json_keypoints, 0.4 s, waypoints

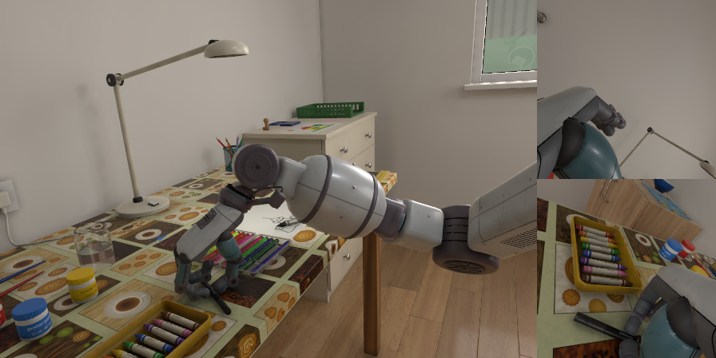R 702 -189 -2, 0 0 -100, 59 81 0, 0, tips 24 43 133, 27 70 134, 9 54 91. L 672 162 320, 10 -99 -6, -95 -7 -31, 119, tips 21 13 152, 30 -130 154, 6 -130 154. Camera 282 241 376, 52 -81 -27, -85 -52 -8
{"right": {"points": [702.1, -189.3, 118.1, 695.9, -197.0, -1.9, 707.6, -180.8, -1.9], "thumb": [24.3, 42.6, 132.5], "index": [27.3, 70.2, 134.2], "middle": [8.5, 54.3, 91.0]}, "left": {"points": [660.2, 281.5, 328.0, 606.0, 157.3, 298.8, 737.8, 167.5, 341.7], "thumb": [21.3, 13.5, 151.9], "index": [29.9, -129.5, 153.6], "middle": [5.8, -130.1, 154.5]}}

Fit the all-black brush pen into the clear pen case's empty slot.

{"right": {"points": [701.9, -189.0, 134.4, 695.7, -197.1, 14.4, 707.4, -180.5, 14.4], "thumb": [24.3, 45.8, 131.6], "index": [27.3, 66.9, 133.6], "middle": [8.5, 53.8, 84.7]}, "left": {"points": [660.2, 281.9, 328.1, 606.2, 157.6, 298.9, 738.0, 167.9, 341.8]}}
